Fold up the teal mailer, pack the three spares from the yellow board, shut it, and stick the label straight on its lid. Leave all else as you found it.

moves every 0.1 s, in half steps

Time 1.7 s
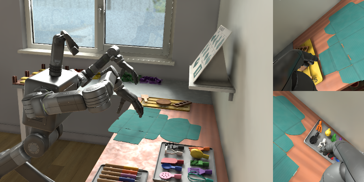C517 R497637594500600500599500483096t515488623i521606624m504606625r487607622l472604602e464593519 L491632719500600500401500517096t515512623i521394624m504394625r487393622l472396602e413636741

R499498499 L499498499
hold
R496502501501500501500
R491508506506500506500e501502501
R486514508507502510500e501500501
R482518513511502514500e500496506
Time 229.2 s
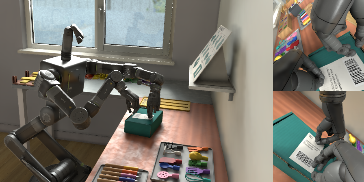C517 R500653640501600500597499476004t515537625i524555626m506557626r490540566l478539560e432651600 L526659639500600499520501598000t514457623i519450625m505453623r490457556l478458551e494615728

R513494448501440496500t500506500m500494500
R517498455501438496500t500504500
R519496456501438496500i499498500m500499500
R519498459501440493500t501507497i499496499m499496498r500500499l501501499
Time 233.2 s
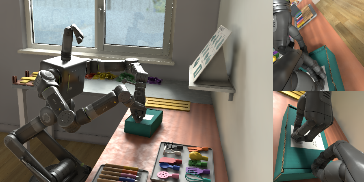C517 R508659621507600506577491563000t515544624i524550625m506550624r490543556l478542551e421650588 L505660648500600500513500599000t515463623i524448625m505447624r490459560l478459554e497610748

L500506500501508499500t500516501i501478501m501479501
L500508500500508500500i500481500m501483500r500500504l501501504
L500508500500510500500i499486500m501487500l500500502
L501506501501510501500i499490500m501491501l500500502
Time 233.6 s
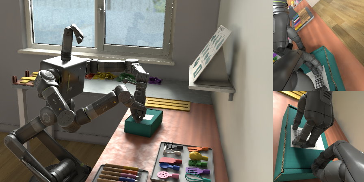C517 R508659621507600506577491563000t515544624i524550625m506550624r490543556l478542551e421650588 L506659648500600499518501598034t515478624i524429625m506428624r490460566l479461558e497611747

L503506500501508501500t500501501m501495501
L516506496t500493499i500501500m500500501
L528506492501502499500t500483496i500510499m500507499r500500497l500499498
L537506489t501473492i499515498m499512497l501500497
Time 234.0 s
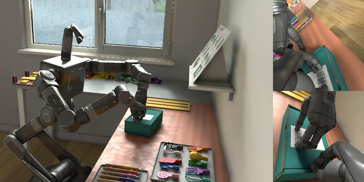C517 R508659621507600506577491563000t515544624i524550625m506550624r490543556l478542551e421650588 L507659647500600500522500597037t516476624i523423625m507425624r490460566l479461560e496613744

L538506487t502477492i499514498m499512497r500500497e497502472
L540504489t499514504i500498502m500498502r500500502l500500502e496502470
L541502487r500500502l500500502e496502467
L541502487i501489503e495506466
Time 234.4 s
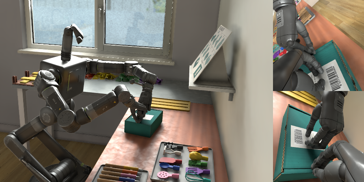C517 R508659621507600506577491563000t515544624i524550625m506550624r490543556l478542551e421650588 L515659644500600500523500597020t516468623i523434625m506432624r490460565l479461559e496613738

L540506486i501490502m500496502r500500501l500500501e493506465
L541508487t499506500
L541508487t498504500m500497501
L541508487
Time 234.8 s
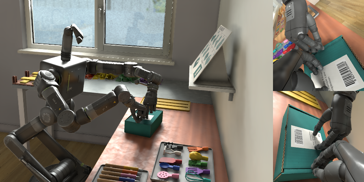C517 R508659621507600506577491563000t515544624i524550625m506550624r490543556l478542551e421650588 L523659641500600500523500597036t515478624i524426626m506429625r490460566l478461560e495614731

L540508489t499500500
L527510493t500499500i499499500
Li499500500
Lt499498500i499501499
